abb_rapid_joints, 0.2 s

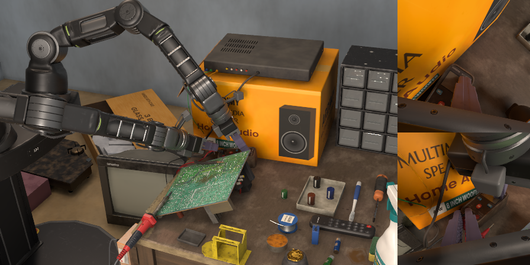R joints 4 80 34 79 8 2 90, 617 234 786, 34 77 -55, 93 -34 11, 9. L joints 16 60 21 74 99 -44 81, 722 259 776, 41 22 -88, 55 -83 5, 0. Torso joints 532. Camera 1281 -1201 1785, -38 77 -51, 91 41 -6
T_ROB_R: MoveAbsJ [4.1,79.8,34.0,79.0,8.4,1.7,90.3], vmax, fine, tool0;
T_ROB_R: g_MoveTo 8.7;
T_ROB_L: MoveAbsJ [16.1,60.3,21.5,74.1,98.7,-44.0,81.1], vmax, fine, tool0;
T_ROB_L: g_MoveTo 0.0;
Set_torso [532.0];

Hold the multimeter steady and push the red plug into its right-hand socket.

T_ROB_R: MoveAbsJ [3.3,81.5,34.0,74.0,8.5,4.8,89.9], vmax, fine, tool0;
T_ROB_R: g_MoveTo 0.2;
T_ROB_L: MoveAbsJ [16.2,60.9,21.3,73.7,98.6,-43.7,81.1], vmax, fine, tool0;
T_ROB_L: g_MoveTo 0.1;
